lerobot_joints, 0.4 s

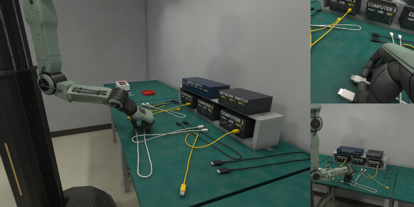R joints 21 -9 97 38 -70 -31, 464 17 808, -10 40 -91, 98 18 -3, 2, tips 22 40 129, 24 70 132, 8 54 76, -14 51 68. Torso joints 757. Base. Camera 475 -837 1211, 6 95 -30, 100 -7 -2
{"j1.pos": 21.3, "j2.pos": -9.3, "j3.pos": 97.2, "j4.pos": 38.1, "j5.pos": -69.6, "j6.pos": -30.7, "grip.pos": 2, "thumb_x.pos": 21.7, "thumb_y.pos": 40.4, "thumb_z.pos": 128.7, "index_x.pos": 24.4, "index_y.pos": 69.7, "index_z.pos": 131.5, "middle_x.pos": 8.2, "middle_y.pos": 53.8, "middle_z.pos": 75.9, "ring_x.pos": -13.6, "ring_y.pos": 51.4, "ring_z.pos": 68.0, "t1.pos": 757.4, "forward.pos": 0.0, "left.pos": 0.0, "turn_left.pos": 0.0}

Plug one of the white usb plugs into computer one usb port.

{"j1.pos": 20.7, "j2.pos": -9.1, "j3.pos": 103.4, "j4.pos": 30.9, "j5.pos": -65.2, "j6.pos": -11.8, "grip.pos": 0, "thumb_x.pos": 24.0, "thumb_y.pos": 53.6, "thumb_z.pos": 122.7, "index_x.pos": 26.6, "index_y.pos": 55.7, "index_z.pos": 123.9, "middle_x.pos": 8.2, "middle_y.pos": 55.0, "middle_z.pos": 73.8, "ring_x.pos": -13.6, "ring_y.pos": 52.3, "ring_z.pos": 66.5, "t1.pos": 757.5, "forward.pos": 0.0, "left.pos": 0.0, "turn_left.pos": 0.0}
